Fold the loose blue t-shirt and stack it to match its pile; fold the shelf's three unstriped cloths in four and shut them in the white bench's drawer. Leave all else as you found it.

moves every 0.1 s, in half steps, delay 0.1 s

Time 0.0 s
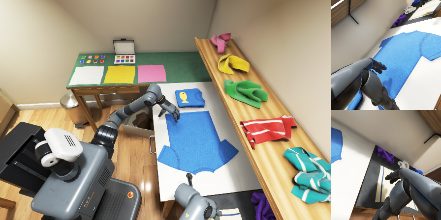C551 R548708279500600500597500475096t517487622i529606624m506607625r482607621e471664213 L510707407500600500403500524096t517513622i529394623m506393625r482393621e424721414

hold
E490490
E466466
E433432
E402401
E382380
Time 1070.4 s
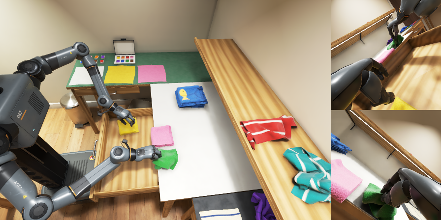C551 R493712343563577508576436510000t516537624i524552625m506553626r486543556e379686275 L443727406535593486414538535045t517484623i526423624m506423625r487460566e366640483

R486526498502500488500
R486524498501500490500
R488524498501500490500
R490524499501500490500
R492520499501500492500
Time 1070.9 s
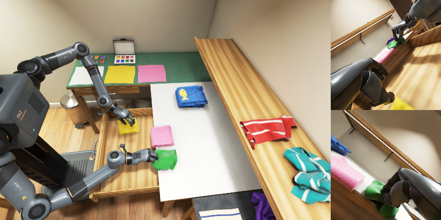C551 R490718343571570509569428509000t516537624i524552625m506553626r486543556e374692276 L443727406535593486414538535045t517484623i526423624m506423625r487460566e366640483

R492518499501500494500
R496510499501500496500
hold
R500504500
hold
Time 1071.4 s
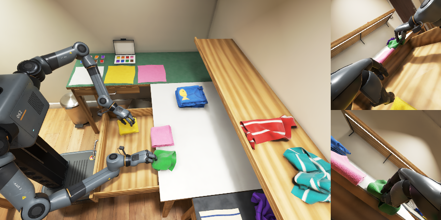C551 R489721343574566510566425509000t516537624i524552625m506553626r486543556e372693277 L443727406535593486414538535045t517484623i526423624m506423625r487460566e366640483

hold
R494504499
R490504499
R486504496
R484504496
R486504498500500502500
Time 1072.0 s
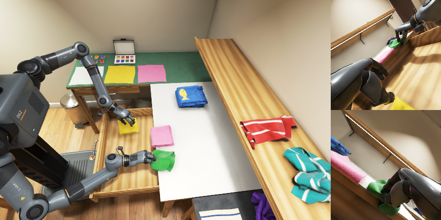C551 R486721343574567510566425509000t516537624i524552625m506553626r486543556e370693275 L443727406535593486414538535045t517484623i526423624m506423625r487460566e366640483

R488504498
hold
R498500500
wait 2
Rt507540479
Rt505527488i499490495m500490492r500499502
R498500500t502499498i501511500m500512498r500499505
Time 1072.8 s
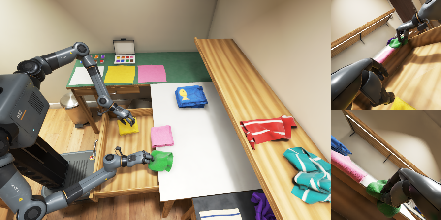C551 R484722342573567510567426509000t516537624i524552625m506553626r486543556e369693275 L443727406535593486414538535045t517484623i526423624m506423625r487460566e366640483

Rt501478500i502526500m500522499r500498509
R498500500t501474500m500520499r500499508
R496498499t500475500i502521498m500520499
R496498499t500490500i501508499m500509500r500500502
R496498499t500498500m500504500
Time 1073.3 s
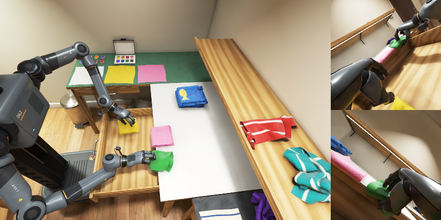C551 R484722342573567510567426509050t517512624i527579625m506579624r487541566e369693274 L443727406535593486414538535045t517484623i526423624m506423625r487460566e366640483

R494498497502500500500t500502500i500499500
R492496497502500502500i500499500
R488496496502498502500
R487494494502498502500
R487492494502498502500
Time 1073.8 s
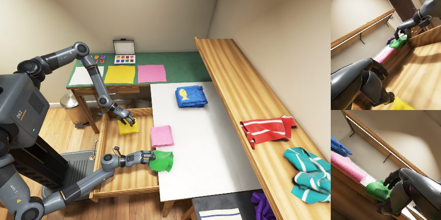C551 R481721341572568511568427509050t517513624i527580624m506581625r487540566e367693272 L443727406535593486414538535045t517484623i526423624m506423625r487460566e366640483

R489490494501498504500
R489490492501496506500
R489488490503494507500
R490484488505492509500
R490482486505492509500
